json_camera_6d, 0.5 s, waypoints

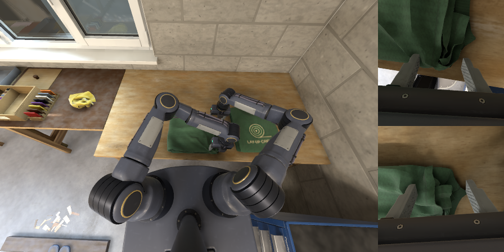R 180 -48 915, -10 48 87, 99 7 7, 74. L 161 136 811, -14 47 87, 99 9 11, 64. Base. Head -2 61. Camera 1578, 0 -48 -88
{"right": {"position": [0.180, -0.048, 0.915], "rotation": [0.030, -0.874, 0.484, 0.995, 0.073, 0.070], "gripper": 0.074}, "left": {"position": [0.161, 0.136, 0.811], "rotation": [0.029, -0.875, 0.483, 0.990, 0.094, 0.110], "gripper": 0.064}, "base": [0.000, 0.000, 0.000], "head": [-0.042, 1.064]}

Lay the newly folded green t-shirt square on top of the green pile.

{"right": {"position": [0.178, -0.039, 0.931], "rotation": [0.030, -0.874, 0.484, 0.995, 0.073, 0.070], "gripper": 0.074}, "left": {"position": [0.162, 0.146, 0.828], "rotation": [0.030, -0.875, 0.482, 0.990, 0.094, 0.110], "gripper": 0.064}, "base": [0.000, 0.000, 0.000], "head": [-0.044, 1.063]}
